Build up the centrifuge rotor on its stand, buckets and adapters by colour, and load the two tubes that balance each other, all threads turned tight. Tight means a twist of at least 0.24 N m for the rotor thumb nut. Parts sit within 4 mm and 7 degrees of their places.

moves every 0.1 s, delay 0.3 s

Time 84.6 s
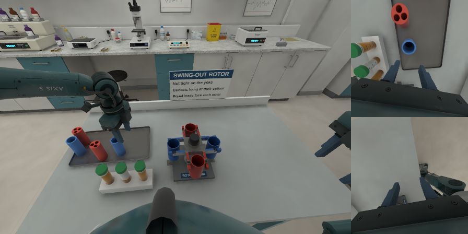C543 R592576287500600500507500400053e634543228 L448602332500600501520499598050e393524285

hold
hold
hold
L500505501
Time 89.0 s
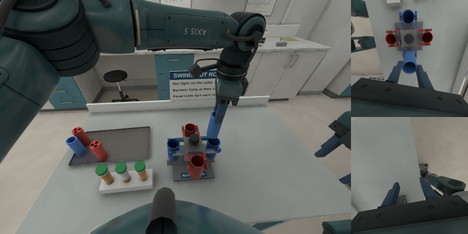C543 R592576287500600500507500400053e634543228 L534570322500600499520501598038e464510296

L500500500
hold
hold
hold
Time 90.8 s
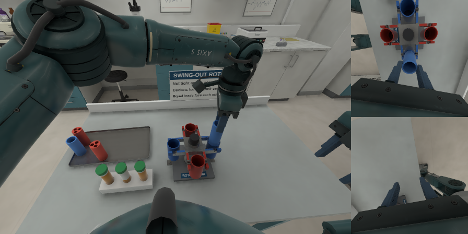C543 R592576287500600500507500400053e634543228 L536579322500600500520500598038e466513297

L500518501
L500529501
L500533500
L500531499
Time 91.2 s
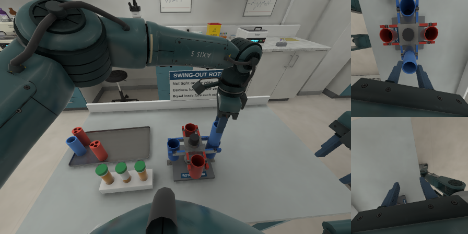C543 R592576287500600500507500400053e634543228 L536580322500600500520500598038e466513297

L500525500501500500500
L500517500
L500510500
L500504500
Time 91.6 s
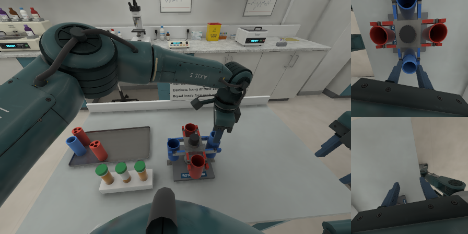C543 R592576287500600500507500400053e634543227 L536592322500600500520500598038e466520299

L500502500500500500510
L500500500500500500509
hold
hold
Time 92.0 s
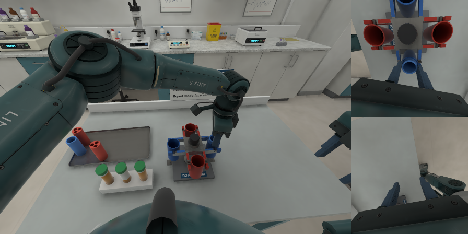C543 R592576287500600500507500400053e634543228 L536597322500600500520500598038e467522299

hold
hold
L500490500
L499479500
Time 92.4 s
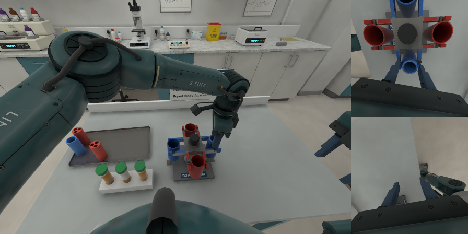C543 R592576287500600500507500400053e634543228 L536597322500600500520500598047e467522300

L492476500
L482481501500500500503
L464489502
L447496502e451484504
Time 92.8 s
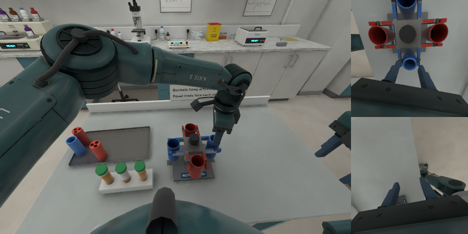C543 R592576287500600500507500400053e634543228 L535592322500600500520500598047e466520299

L436500502e442485501
L433500501e440488497
L434500501e440492493
L434501502e442495490
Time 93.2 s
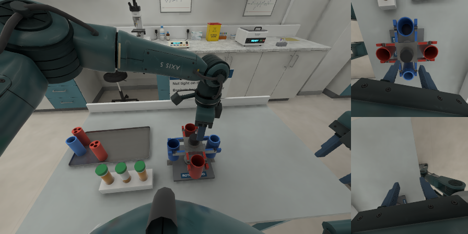C543 R592576287500600500507500400053e634543227 L518588323500600501520499598050e452514300

L433501502e443498486
L432503502499500501500e443500481
L433506501e447503478
L434510502
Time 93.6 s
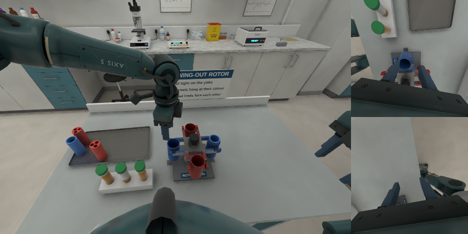C543 R592576287500600500507500400053e634543228 L491588324501600501520499598050e427510298

L433514502
L433518501
L433520501e459516471
L435520502e462521470
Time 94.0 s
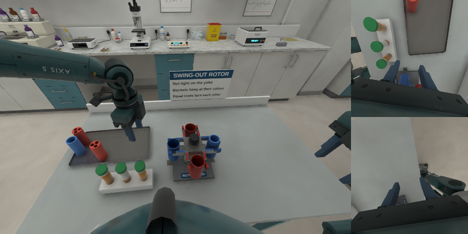C543 R592576287500600500507500400053e634543227 L463591325500600500520500598050e404511289

L438518502e466524470
L445515501
L463509501
L481505500
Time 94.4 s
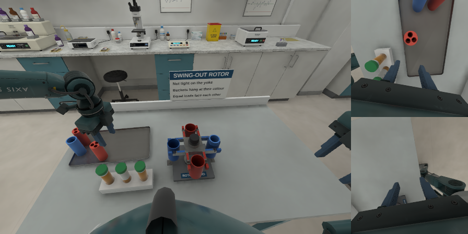C543 R592576287500600500507500400053e634543227 L438598326500600500520500598050e386519277

L494502501
hold
hold
hold
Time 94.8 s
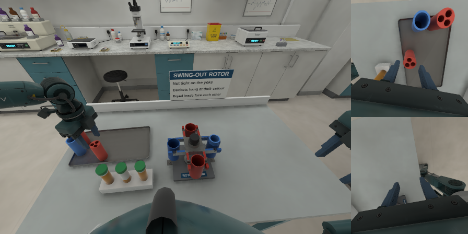C543 R592576287500600500507500400053e634543228 L421603326500600500520500598050e378525269

hold
L502505500
L503510500
L502514500
L501513500
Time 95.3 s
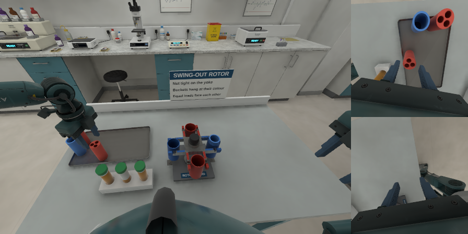C543 R592576287500600500507500400053e634543228 L421603326500600500520500598050e378525269

L500510500e499510502
L500506500e498510500
L500504500
L500501500
